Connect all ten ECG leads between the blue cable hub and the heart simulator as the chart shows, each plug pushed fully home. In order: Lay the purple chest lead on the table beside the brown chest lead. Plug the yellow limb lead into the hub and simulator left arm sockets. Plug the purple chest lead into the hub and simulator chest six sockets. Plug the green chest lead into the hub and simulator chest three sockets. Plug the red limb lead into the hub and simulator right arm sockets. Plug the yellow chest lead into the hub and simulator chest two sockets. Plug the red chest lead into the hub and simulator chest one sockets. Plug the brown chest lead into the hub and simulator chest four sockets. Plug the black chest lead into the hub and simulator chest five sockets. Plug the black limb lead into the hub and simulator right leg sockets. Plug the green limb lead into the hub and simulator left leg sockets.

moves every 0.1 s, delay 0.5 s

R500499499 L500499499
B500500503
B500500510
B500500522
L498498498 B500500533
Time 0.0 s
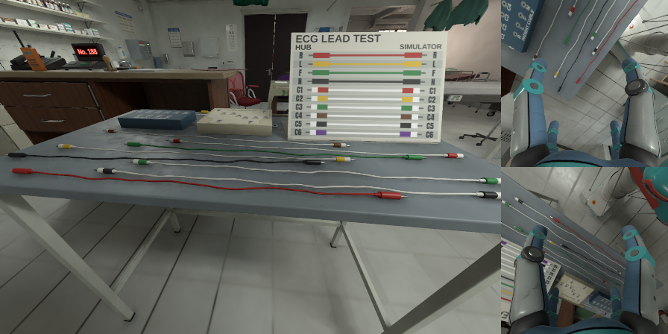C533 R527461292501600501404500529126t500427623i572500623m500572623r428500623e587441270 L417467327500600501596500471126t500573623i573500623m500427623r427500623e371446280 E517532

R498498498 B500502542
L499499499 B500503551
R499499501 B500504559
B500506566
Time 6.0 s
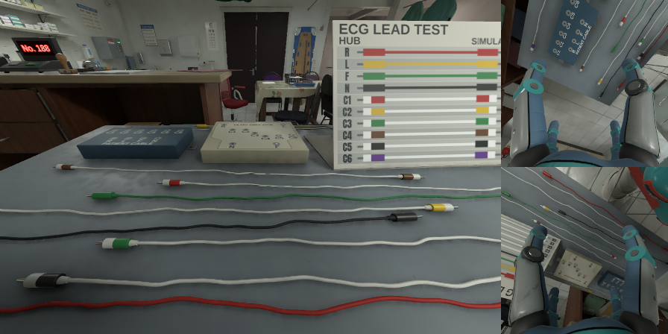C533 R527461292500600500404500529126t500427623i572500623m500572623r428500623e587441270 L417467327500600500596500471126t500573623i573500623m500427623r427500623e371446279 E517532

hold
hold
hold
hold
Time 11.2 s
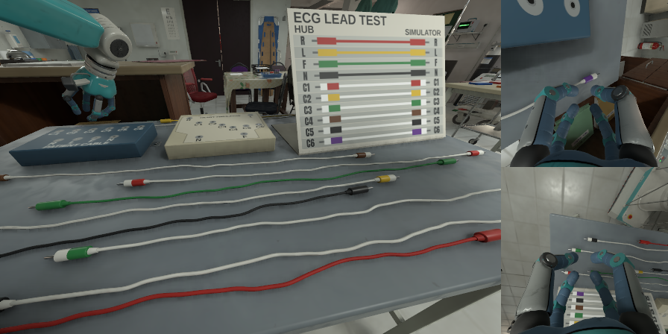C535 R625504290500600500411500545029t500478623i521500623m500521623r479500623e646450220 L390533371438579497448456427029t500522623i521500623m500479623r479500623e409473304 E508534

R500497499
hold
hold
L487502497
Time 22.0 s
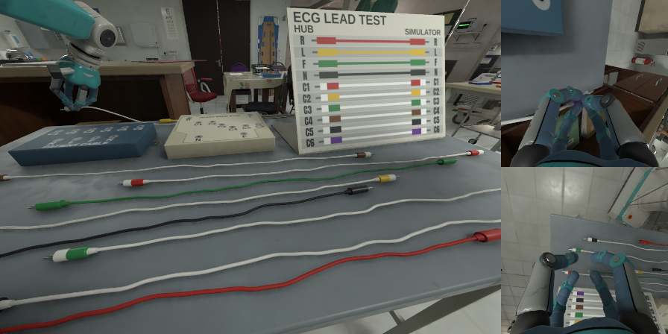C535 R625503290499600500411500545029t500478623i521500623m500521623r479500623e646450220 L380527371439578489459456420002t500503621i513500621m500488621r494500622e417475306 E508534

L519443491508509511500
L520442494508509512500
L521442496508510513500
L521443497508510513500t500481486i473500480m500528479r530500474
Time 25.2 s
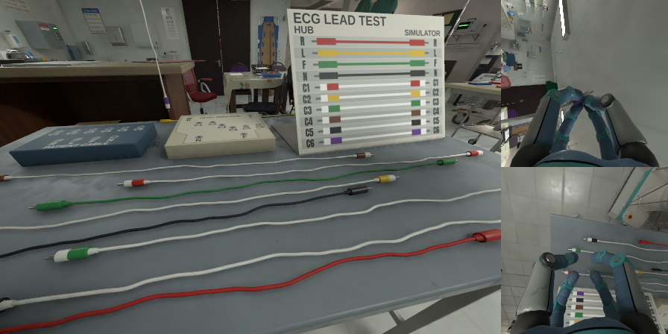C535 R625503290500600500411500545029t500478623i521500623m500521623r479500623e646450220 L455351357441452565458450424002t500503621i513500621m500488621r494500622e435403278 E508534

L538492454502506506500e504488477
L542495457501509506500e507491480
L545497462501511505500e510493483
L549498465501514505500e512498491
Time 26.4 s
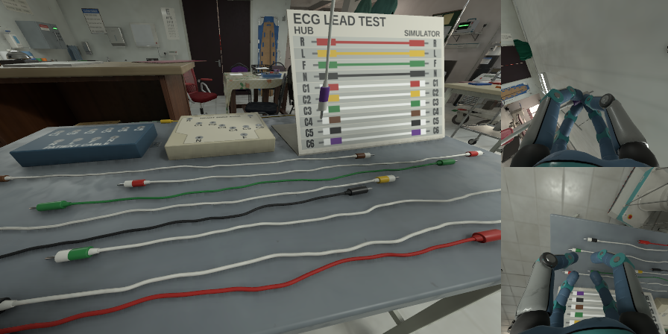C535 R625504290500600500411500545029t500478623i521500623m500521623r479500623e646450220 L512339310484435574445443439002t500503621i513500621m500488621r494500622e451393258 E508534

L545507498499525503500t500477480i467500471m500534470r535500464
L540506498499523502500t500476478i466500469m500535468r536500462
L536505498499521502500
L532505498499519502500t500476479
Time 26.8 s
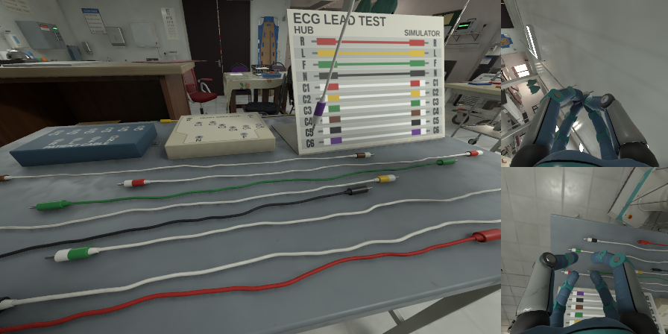C535 R625503290500600500411500545029t500478623i521500623m500521623r479500623e646449220 L536343306519437575428439466002t500503621i513500621m500488621r494500622e456395260 E508534

L528504498499516502500t500481485i471500477m500530476r532500471
L524503499500513502500t500484488i475500482m500526481r528500477
L520502499500511501500r528500476
L516501499500509501500
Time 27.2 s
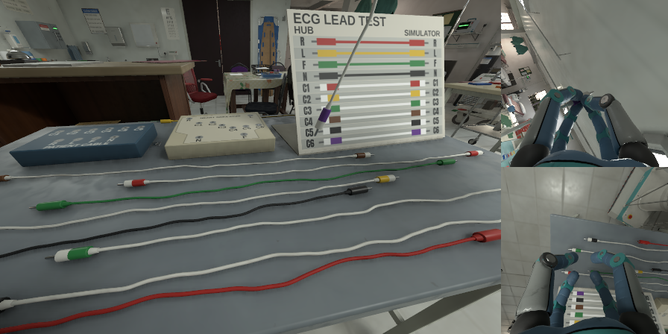C535 R625503290500600500411500545029t500478623i521500623m500521623r479500623e646450220 L556346305547439564423436495001t500502620i513500621m500487622r494500622e462400265 E508534

L512501499500506501500
L508500499500504500500
L504499498500503500500
hold
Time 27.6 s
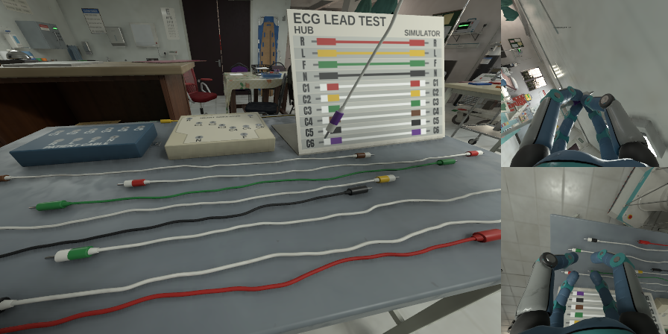C535 R625503290500600500411500545029t500478623i521500623m500521623r479500623e646450220 L568349304562442553426434513001t500502620i513500621m500487622r494500622e467405268 E508534

L500498499
hold
hold
hold
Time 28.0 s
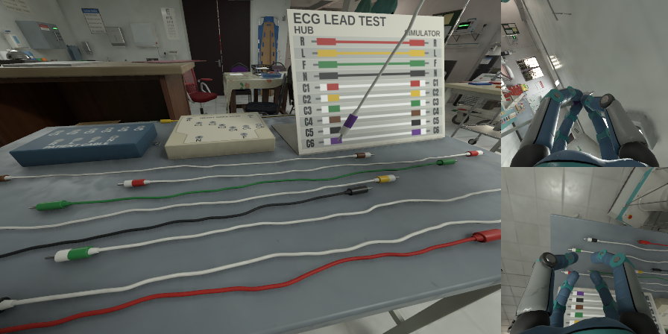C535 R625503290500600500411500545029t500478623i521500623m500521623r479500623e646450220 L574350304567442547428433520001t500502620i513500621m500487622r494500622e471408269 E508534

hold
hold
hold
hold
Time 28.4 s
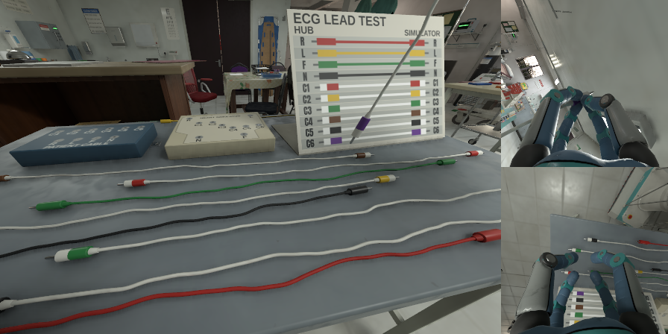C535 R625503290500600500411500545029t500478623i521500623m500521623r479500623e646450220 L574350304567443547429433520001t500502620i513500621m500487622r494500622e472408269 E508534

hold
hold
hold
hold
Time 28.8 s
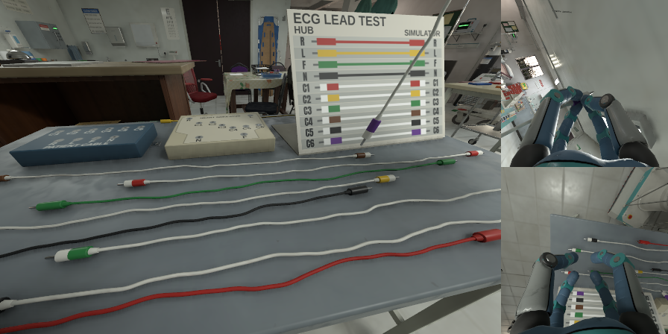C535 R625503290500600500411500545029t500478623i521500623m500521623r479500623e646450220 L574350304567443547429433520001t500502620i513500621m500487622r494500622e472408269 E508534

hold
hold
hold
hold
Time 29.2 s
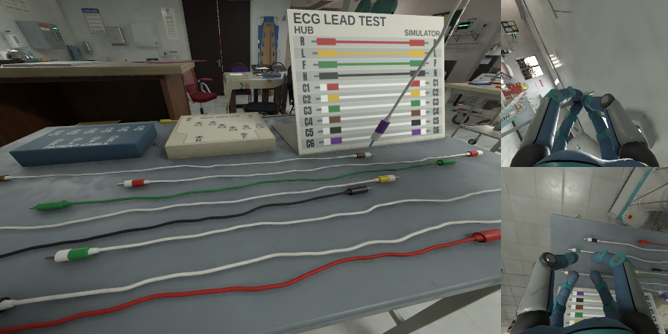C535 R625503290500600500411500545029t500478623i521500623m500521623r479500623e646450220 L574350304567443547429433520001t500502620i513500621m500487622r494500622e472408269 E508534

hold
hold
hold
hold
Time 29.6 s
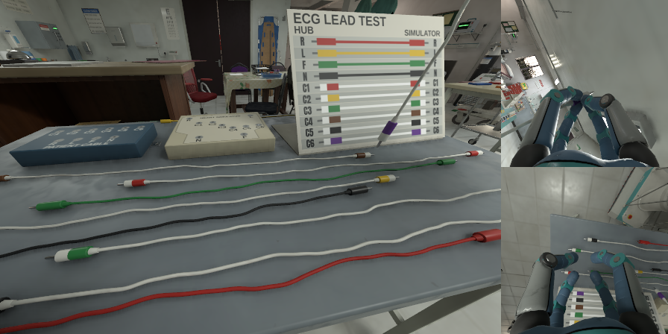C535 R625503290500600500411500545029t500478623i521500623m500521623r479500623e646450220 L574350304567443547429433520001t500502620i513500621m500487622r494500622e472408269 E508534

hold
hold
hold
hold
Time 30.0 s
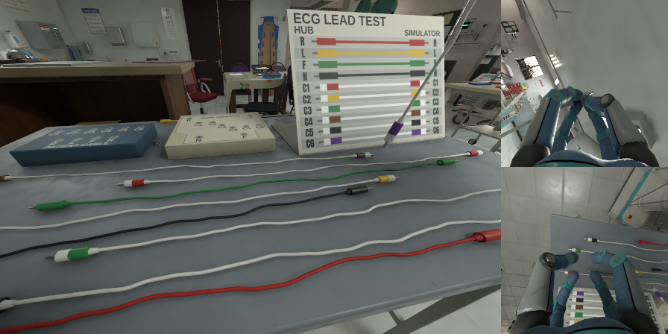C535 R625503290500600500411500545029t500478623i521500623m500521623r479500623e646450220 L574350304567443547429433520001t500502620i513500621m500487622r494500622e472408269 E508534

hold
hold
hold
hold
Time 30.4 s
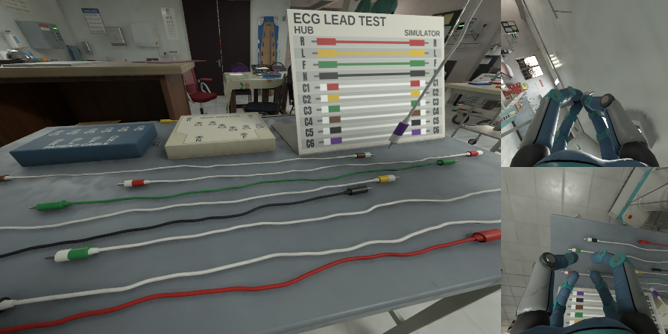C535 R625503290500600500411500545029t500478623i521500623m500521623r479500623e646450220 L574350304567443547429433520001t500502620i513500621m500487622r494500622e472408269 E508534

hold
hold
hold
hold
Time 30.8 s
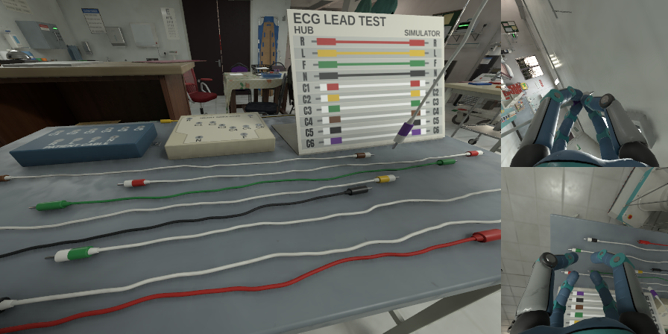C535 R625503290500600500411500545029t500478623i521500623m500521623r479500623e646450220 L574350304567443547429433520001t500502620i513500621m500487622r494500622e472408269 E508534

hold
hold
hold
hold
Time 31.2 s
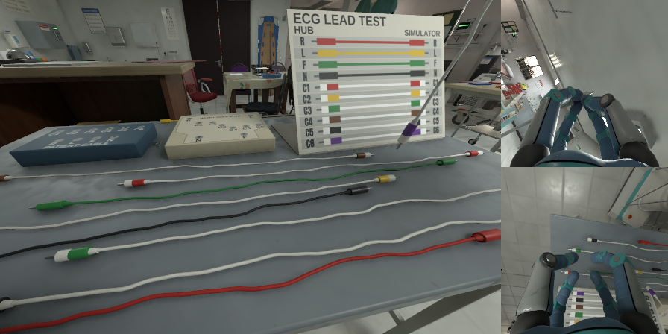C535 R625503290500600500411500545029t500478623i521500623m500521623r479500623e646450220 L574350304567443547429433520001t500502620i513500621m500487622r494500622e472408269 E508534

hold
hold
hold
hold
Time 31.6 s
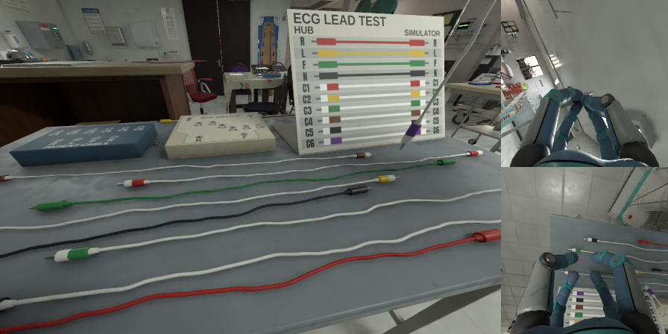C535 R625503290500600500411500545029t500478623i521500623m500521623r479500623e646450220 L574350304567443547429433520001t500502620i513500621m500487622r494500622e472408269 E508534

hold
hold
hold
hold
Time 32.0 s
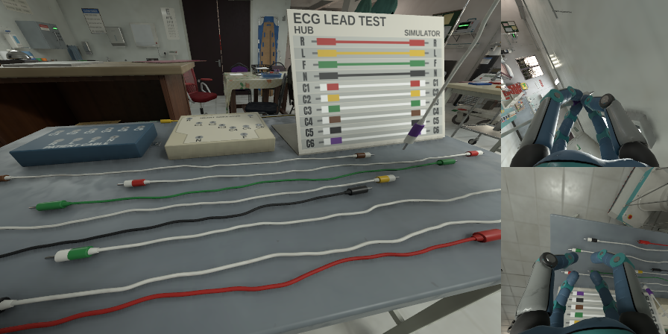C535 R625503290500600500411500545029t500478623i521500623m500521623r479500623e646450220 L574350304567443547429433520001t500502620i513500621m500487622r494500622e472408269 E508534

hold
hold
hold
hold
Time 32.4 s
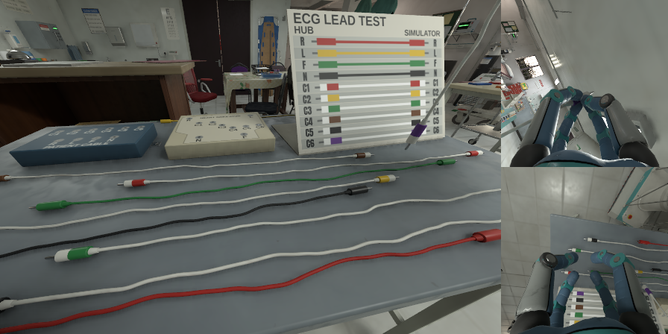C535 R625503290500600500411500545029t500478623i521500623m500521623r479500623e646450220 L574350304567443547429433520001t500502620i513500621m500487622r494500622e472408269 E508534

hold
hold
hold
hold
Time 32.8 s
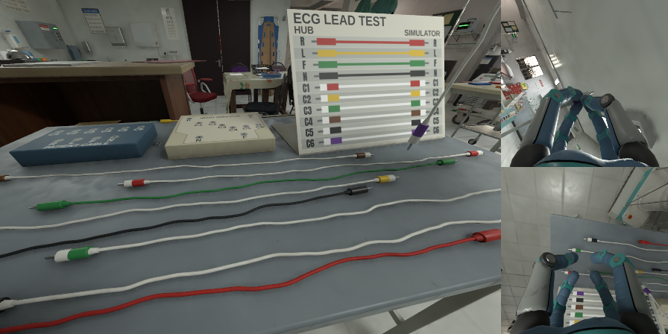C535 R625503290500600500411500545029t500478623i521500623m500521623r479500623e646450220 L574350304567443547429433520001t500502620i513500621m500487622r494500622e472408269 E508534

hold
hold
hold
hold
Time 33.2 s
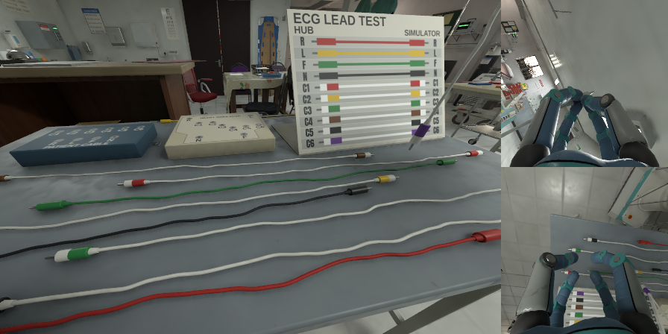C535 R625503290500600500411500545029t500478623i521500623m500521623r479500623e646450220 L574350304567443547429433520001t500502620i513500621m500487622r494500622e472408269 E508534

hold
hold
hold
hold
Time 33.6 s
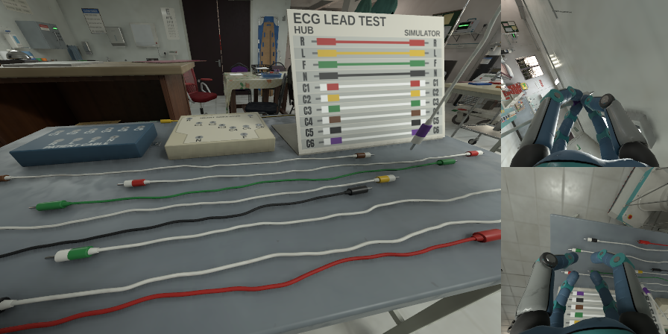C535 R625503290500600500411500545029t500478623i521500623m500521623r479500623e646450220 L574350304567443547429433520001t500502620i513500621m500487622r494500622e472408269 E508534

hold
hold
B500500492
B500500476
